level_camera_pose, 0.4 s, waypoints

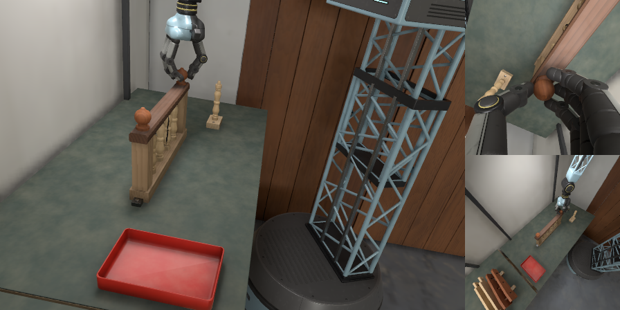R -115 335 1098, -1 100 0, -92 -1 -39, 31, tips 0 -26 175, 30 15 176, 0 29 178, -30 15 176. Camera 571, 6 49 87, 99 -13 0
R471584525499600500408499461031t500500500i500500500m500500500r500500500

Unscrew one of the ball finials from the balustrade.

R471584524499600499467499405016t500513496m500486496
